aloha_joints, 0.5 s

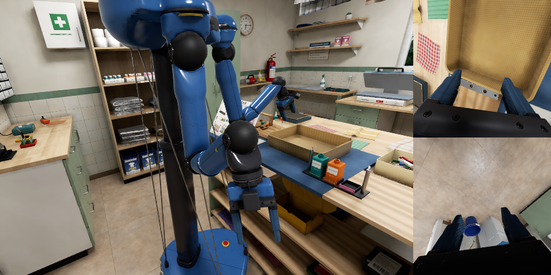R joints 46 -3 134 0 -112 34, 326 -471 181, 22 -23 -95, 96 20 18, 69. L joints 38 6 125 -1 -106 101, 420 487 202, 33 28 -90, -58 -70 -43, 74. Torso joints 796. Base. Camera 346 -825 555, -32 87 -36, 95 32 -5
[0.666, 0.107, 2.185, -0.012, -1.843, 1.760, 0.79, 0.804, -0.053, 2.332, -0.001, -1.952, 0.588, 0.73, 0.796, 0.000, 0.000, 0.000]

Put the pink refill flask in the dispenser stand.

[0.963, 0.172, 2.095, 0.041, -1.812, 1.476, 0.79, 0.804, -0.053, 2.332, -0.002, -1.952, 0.588, 0.73, 0.796, 0.000, 0.000, 0.000]
